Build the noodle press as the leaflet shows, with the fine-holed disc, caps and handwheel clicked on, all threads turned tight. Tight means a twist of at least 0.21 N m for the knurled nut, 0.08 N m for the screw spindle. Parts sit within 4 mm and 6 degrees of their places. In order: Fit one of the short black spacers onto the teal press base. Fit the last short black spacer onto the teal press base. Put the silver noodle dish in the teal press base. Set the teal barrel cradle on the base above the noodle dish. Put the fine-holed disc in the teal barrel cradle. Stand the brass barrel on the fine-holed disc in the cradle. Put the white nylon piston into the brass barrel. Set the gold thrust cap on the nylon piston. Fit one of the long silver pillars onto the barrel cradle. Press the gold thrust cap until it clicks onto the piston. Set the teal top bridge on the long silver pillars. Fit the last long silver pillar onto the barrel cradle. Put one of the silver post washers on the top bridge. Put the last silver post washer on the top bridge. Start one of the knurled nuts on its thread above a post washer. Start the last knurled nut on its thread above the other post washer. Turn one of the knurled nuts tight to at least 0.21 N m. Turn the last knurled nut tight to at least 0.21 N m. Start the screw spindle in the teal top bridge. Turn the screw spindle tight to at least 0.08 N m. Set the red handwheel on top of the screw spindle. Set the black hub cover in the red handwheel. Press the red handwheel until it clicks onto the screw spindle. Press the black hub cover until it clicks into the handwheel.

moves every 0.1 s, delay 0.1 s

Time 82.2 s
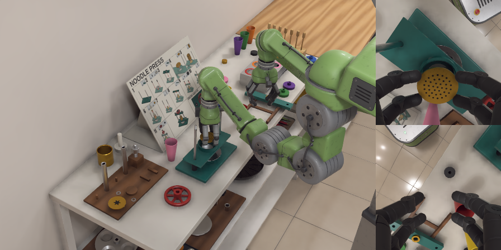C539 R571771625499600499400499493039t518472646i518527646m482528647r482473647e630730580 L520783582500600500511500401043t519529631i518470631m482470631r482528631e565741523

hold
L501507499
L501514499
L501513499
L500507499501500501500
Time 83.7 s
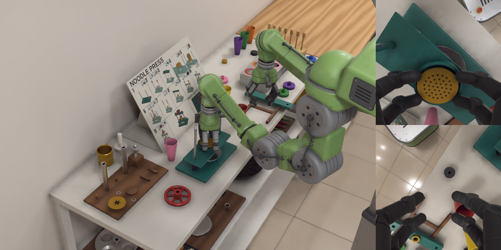C539 R571771625499600500400499493039t518472646i518527646m482528647r482473647e630730580 L519790582500600501511501401043t519529631i518470631m482470631r482528631e565744522

Lt500503500i500497500m500497501r500503500
Lt500503501m500498501r500504501
Lt500502500m500499500
L501500499
Lr500501500
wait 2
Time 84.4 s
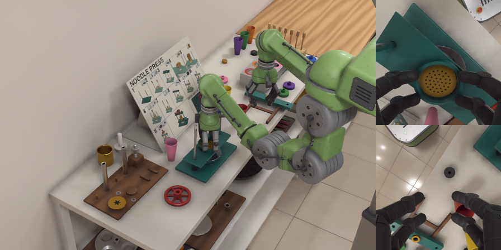C539 R571771625499600500400499493039t518472646i518527646m482528647r482473647e630730580 L519790582500600501511501401049t519532631i518467631m482467631r482532631e565744522

hold
L501488499
L501474499r500502500
L500457501r500501500
L498447502
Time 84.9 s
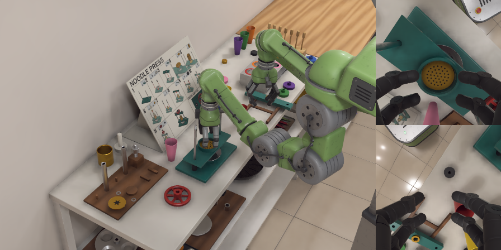C539 R571771625499600500400499493039t518472646i518527646m482528647r482473647e630730580 L519783582499600501511501401049t519533631i518467631m482467631r482533631e565742522

L494441506500499501500
L490444509r500499500
L485456512499499502500
L479471514499499503500
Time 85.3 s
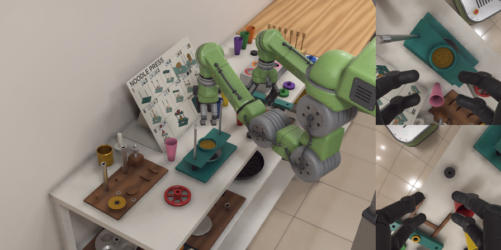C539 R571771625499600500400499493039t518472646i518527646m482528647r482473647e630730580 L516760585498600501512501401049t519533631i518467631m482467631r482533631e562727526

L472490516499498504500
L465504516500498504500
L458517509500499505500
L454523500500501505500
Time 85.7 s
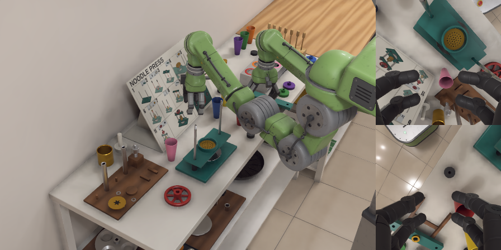C539 R571771625499600500400499493039t518472646i518527646m482528647r482473647e630730580 L503757592494600499514500401049t519533631i518467631m482467631r482532631e554721535

L453524485500502504500
R501499499 L454520471501503504500
L458515458501504504500
L465511449500505503500
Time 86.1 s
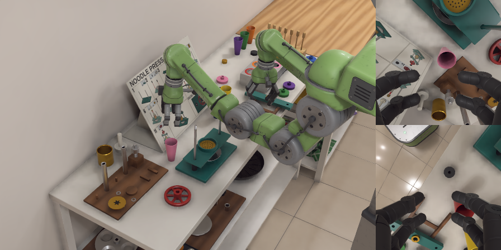C539 R571771625499600500400499493039t518472646i518527646m482528647r482473647e630730580 L483766585489599499511500401049t519533631i518467631m482467631r482532631e544726535

L474507442500505503500
L483505439500504503500
L496504437500502503500
L506503438499501503500
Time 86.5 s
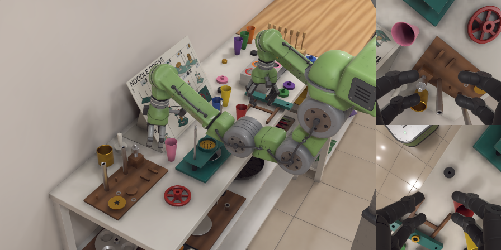C539 R571771625499600500400499493039t518472646i518527646m482528647r482473647e630730580 L472770561485599500505501400049t519533631i518467631m482467631r482532631e543732522

L515503441499501503500
L520502447499500503500
L519502459499499503500
L514501472
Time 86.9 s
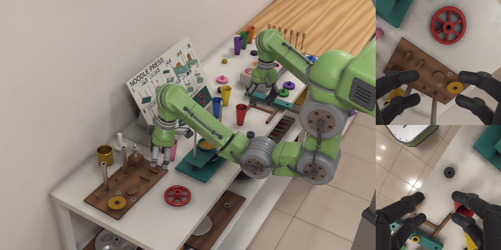C539 R571771625499600499400499493039t518472646i518527646m482528647r482473647e630730580 L478771537480598501504501400049t519533631i518467631m482467631r482532631e553740508

L508500486
L503500496499500500500
hold
hold
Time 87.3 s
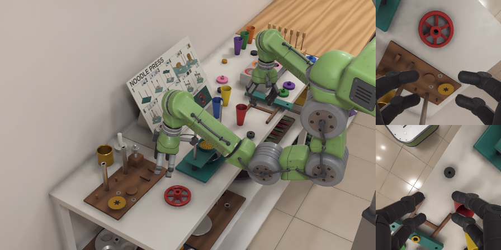C539 R571771625500600499400499493039t518472646i518527646m482528647r482473647e630730580 L480771532479598500504501400049t519533631i518467631m482467631r482532631e558742505

B500501499
B499507494
B497518483
B495530470
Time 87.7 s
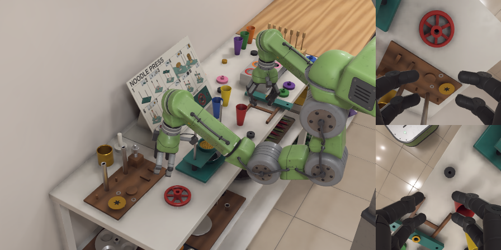C539 R571771625499600499400499494039t518472646i518528646m482528647r482473647e630730579 L480771533479598499503500400049t519533631i518467631m482467631r482532631e558742504

B494541458
B494550450
B494555446
B493556444
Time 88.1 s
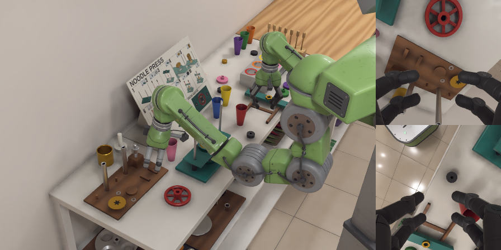C539 R574771619499600500400499507039t518472646i518528646m482528647r482473647e627730568 L471771539479598502490500400049t519533631i518467631m482467631r482532631e546742502

B493554446
B494549451
B495541459
B496530469
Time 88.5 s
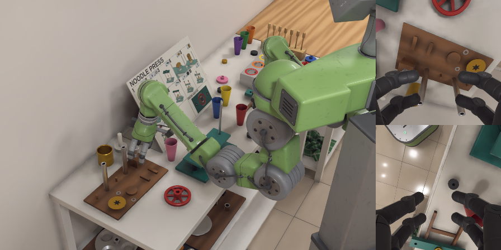C539 R575771612500600500402500522039t518472646i518528646m482528647r482473647e620730554 L461771549480598505475500403049t519533631i518467631m482467631r482532631e530742501

B498518482
hold
hold
hold
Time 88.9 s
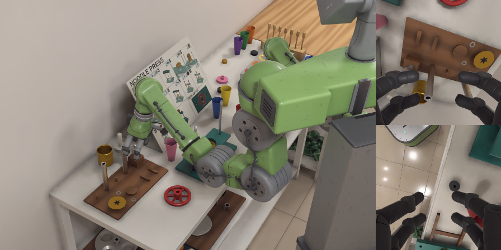C539 R575771611499600500403500526039t518472646i518528646m482528647r482473647e617730549 L459771553480598506471500404049t519533631i518467631m482467631r482532631e524742502

hold
hold
hold
hold
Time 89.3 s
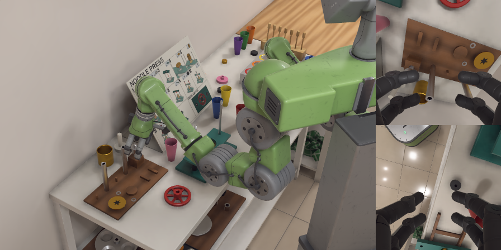C539 R576771611499600500403499526039t518472646i518528646m482528647r482473647e617730549 L460771553480598506471500404049t519533631i518467631m482467631r482532631e524742502

hold
hold
hold
Lt500503504i500497504m500497504r500504504
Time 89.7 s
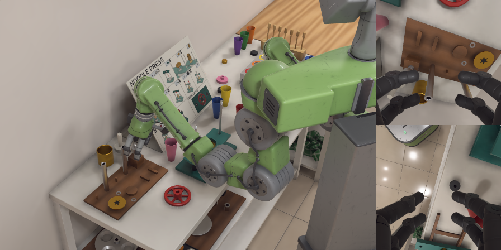C539 R575771611499600500403499526039t518472646i518528646m482528647r482473647e617730549 L459771553480598506471500404049t519533631i518467631m482467631r482532631e524742502

Lt500513511i500486512m500485512r500515512
Lt500527515i500471515m500471515r500530515
Lt500535510i500469511m500469511r500531511
Lt500526504i500475504m500476504r500525504
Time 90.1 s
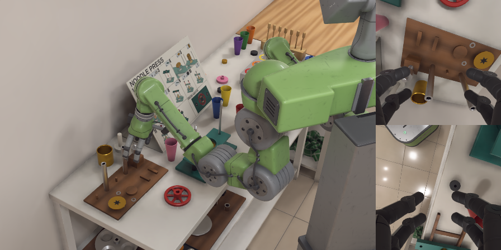C539 R575771611499600500403499526039t518472646i518528646m482528647r482473647e617730549 L459771553480598506471500404092t519553645i518445645m482445645r482555645e524742502

Lt500514500i500487500m500487500r500513500
hold
hold
L494498504t500497500i500502500m500502500r500498500
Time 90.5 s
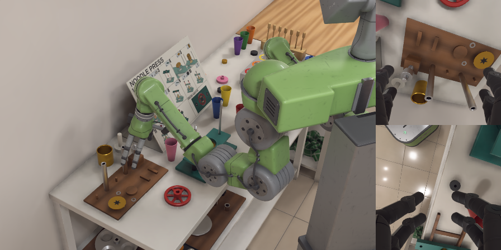C539 R575771611499600500403499526039t518472646i518528646m482528647r482473647e617730549 L459771553480598506471500404126t519574647i518427647m482426647r482574647e524742502

L486497509t500490500i500508500m500508500r500493500
L479497514500499500500t500488500i500512500m500512500r500488500
L475498516t500490500i500511500m500511500r500489500
L472499519t500493500i500511500m500511500r500489500
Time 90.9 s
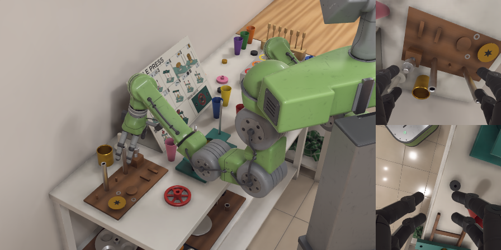C539 R575771611499600500403499526039t518472646i518528646m482528647r482473647e617730549 L453771557480598506472500404110t519563647i518437647m482437647r482564647e519740506

L469500521t500495500i500511500m500511500r500489500
L468505522t500495500i500511500m500511500r500489500
L469510522t500494500i500511500m500511500r500489500
L472515523t500493500i500510500m500510500r500490500
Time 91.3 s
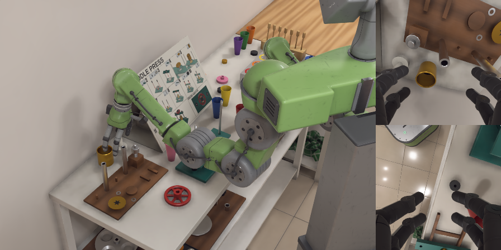C539 R575771611499600500403499526039t518472646i518528646m482528647r482473647e617730549 L439773566481598505472500404090t519555647i518450647m482450647r482551647e509736514

L477518522t500492500i500504500m500504500r500496500
L483518519t500492500i500503500m500504500r500496500
L487517516t500502500m500502500r500498500
L491514512501501501500t500500499i500509499m500509499r500492499
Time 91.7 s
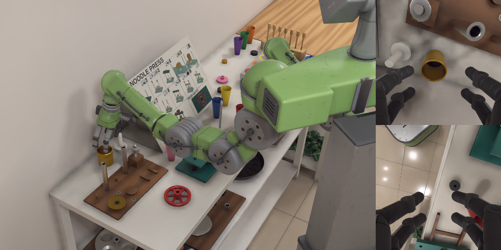C539 R575771611499600500403499526039t518472646i518528646m482528647r482473647e617730549 L430780575481598505472500404074t519546647i518456647m482457647r482544647e500732521

L495511507i500501500m500501500r500499500
L498506503t500495500m500499500
Lt500499500i500497500m500497500r500502500
Lt500496500
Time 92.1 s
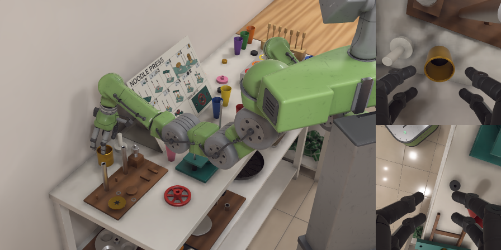C539 R575771611499600500403499526039t518472646i518528646m482528647r482473647e617730549 L427785578481598506471500404071t519545647i518459647m482459647r482541647e498730524

L502499499
hold
hold
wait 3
L502512498
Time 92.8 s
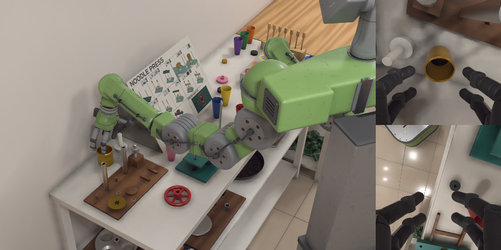C539 R575771611499600500403499526039t518472646i518528646m482528647r482473647e617730549 L427785578480598506471500404068t519542646i518458646m482458647r482542647e498731524

L502525497
L502528497
L501520499500500501500
L501511499
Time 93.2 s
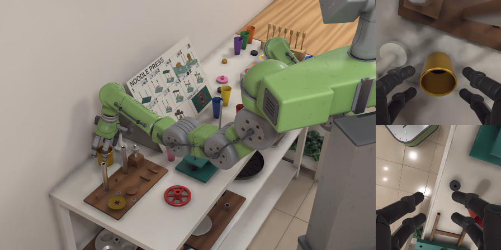C539 R575771611499600500403499526039t518472646i518528646m482528647r482473647e617730549 L428794578480598506471500404068t519542646i518458646m482458647r482542647e498733523

hold
hold
hold
hold
Lt500497500i500503500m500503500r500497500
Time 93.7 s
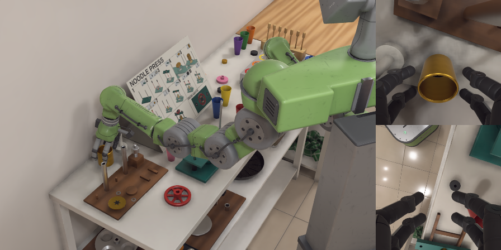C539 R575771611499600500403499526039t518472646i518528646m482528647r482473647e617730549 L428796578480598506471500404068t519542646i518458646m482458647r482542647e499734523

L501499500t500491500i500508500m500508500r500492500
Lt500488500i500512500m500512500r500488500
Lt500488500i500512500m500512500r500488500
Lt500489500i500512500m500512500r500488500
Lt500497499i500505499m500505499r500495499
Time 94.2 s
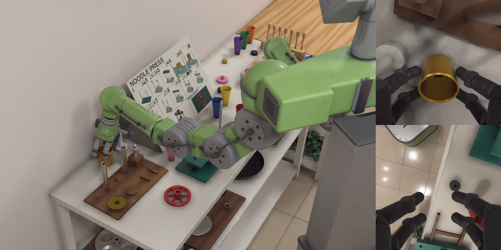C539 R575771611499600500403499526039t518472646i518528646m482528647r482473647e617730549 L427796578480598506471500404046t519531647i518469647m482469647r482532647e499734523

Lt500491497i500513496m500514496r500485496
Lt500485495i500523492m500524492r500476492
Lt500484495m500524492r500475492
Li500522493
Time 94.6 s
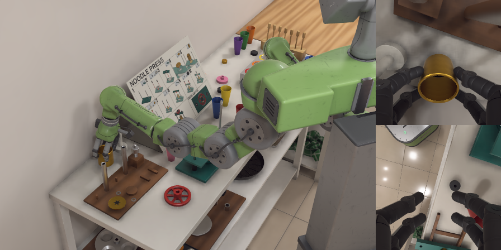C539 R575771611499600500403499526039t518472646i518528646m482528647r482473647e617730549 L427796578480598506471500404041t519528646i518471646m482471646r482530647e499734523

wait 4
L502497499
hold
hold
L501497499
hold
L501496499
L502490499
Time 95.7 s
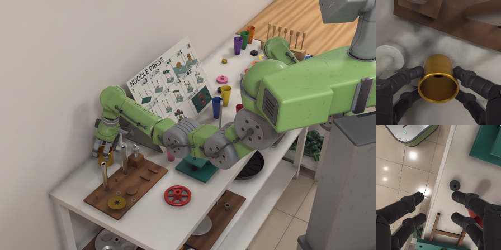C539 R575771611499600500403499526039t518472646i518528646m482528647r482473647e617730549 L428796578480598506471500404040t519528646i518472646m482471646r482529646e499734523

L502482499
L506469500
L511457500500499500500
L523451501
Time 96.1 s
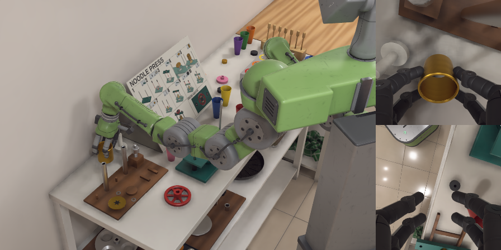C539 R575771611499600500403500526039t518472646i518528646m482528647r482473647e617730549 L428790578480598506471500404040t519528646i518472646m482471646r482529646e499733523

L536452501
L548458503499499499500
L553464505
L558472507499501499500
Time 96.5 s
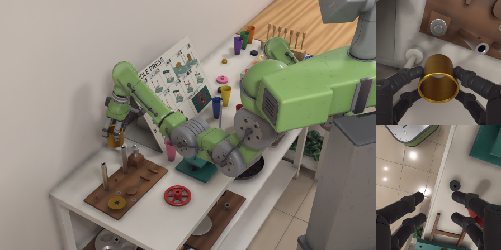C539 R575771611499600500403500526039t518472646i518528646m482528647r482473647e617730549 L441771578479598506472500404040t519528646i518472646m482471646r482529646e506733522

L560479509499503499500
L561485514499507499500
L561489518499511499500
L561491517499512499500
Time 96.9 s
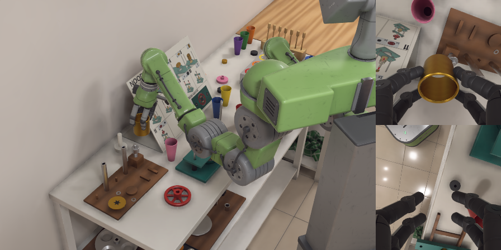C539 R575771611499600500403500526039t518472646i518528646m482528647r482473647e617730549 L465762583480598506468500405040t519528646i518472646m482471646r482529646e518733521

L561490513500511499500
L562486505
L563484497
L562487491499499500500
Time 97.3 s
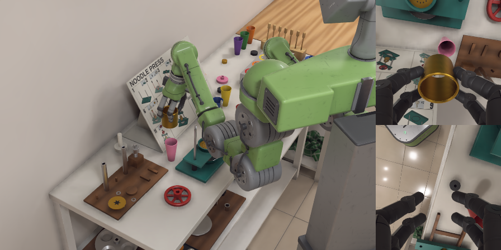C539 R575772611499600500403500526039t518472646i518528646m482528647r482473647e617730549 L489758588481598509455500411040t519528646i518472646m482471646r482529646e530733520

L559494489499497500500
L551505490499497499500
L539516491500497499500
L526528493
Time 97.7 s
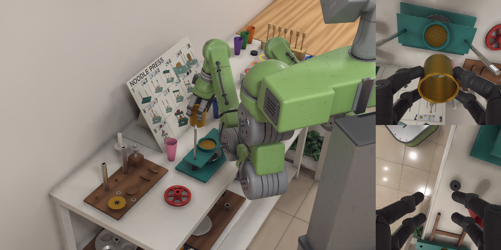C539 R575771611499600500403499526039t518472646i518528646m482528647r482473647e617730549 L513756584481598508458499409040t519528646i518472646m482471646r482529646e540732513

L517534495499498499500t499486496i501522494m501523493r501475492
L509530497499499499500
L503519499
L501508499
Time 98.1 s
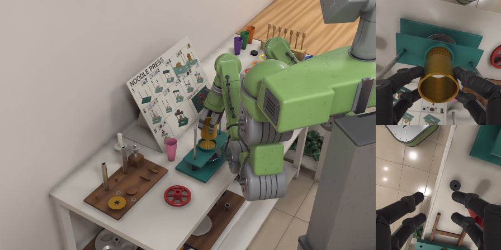C539 R575771611499600500403499526039t518472646i518528646m482528647r482473647e617730549 L521769583481598507460499408040t519528646i518472646m482471646r482529646e543742510

hold
L501499498
hold
L501500499
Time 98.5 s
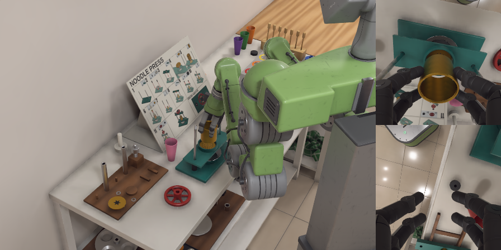C539 R575771611499600500403499526039t518472646i518528646m482528647r482473647e617730549 L521771582482598507460499408040t519528646i518472646m482471646r482529646e543744509

L500506499
L499513498i501522493m501523493r501475492e500507497
L499514498e500506495
L500510498e500504496
